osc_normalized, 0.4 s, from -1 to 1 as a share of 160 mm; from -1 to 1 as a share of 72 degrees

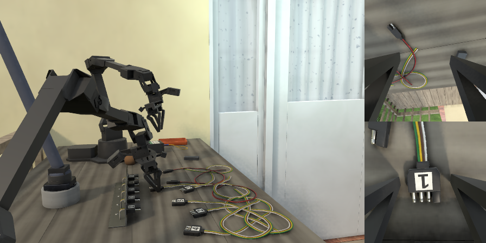R 265 58 13, 24 4 -97, 18 -98 1, 54. L 278 299 156, 24 -3 -97, 15 99 0, 53. Camera 310 -795 332, 5 99 -14, 100 -5 -2

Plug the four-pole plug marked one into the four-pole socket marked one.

[0.007, 0.005, 0.002, 0.004, -0.005, 0.001, 0.28, 0.000, 0.000, 0.000, 0.000, 0.000, 0.000, -0.60]
